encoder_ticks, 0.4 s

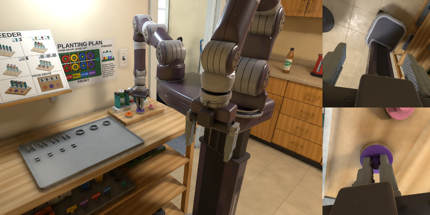R joints 98 69 -2 112 6 2 38, 9 -537 943, 0 0 -100, -60 80 0, 14. L joints 17 -19 40 122 0 37 0, 278 255 1214, 0 0 -100, 29 -96 0, 94. Torso joints 923. Base. Camera 651 559 1538, -54 -73 -42, -81 58 3
3168,2829,2020,3322,2122,2068,2483,14,2243,1837,2499,3434,2046,2473,2048,94,923,0,0,2048

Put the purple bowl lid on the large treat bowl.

3171,2819,2041,3309,2193,2074,2409,32,2242,1837,2498,3435,2046,2473,2049,94,923,0,0,2048
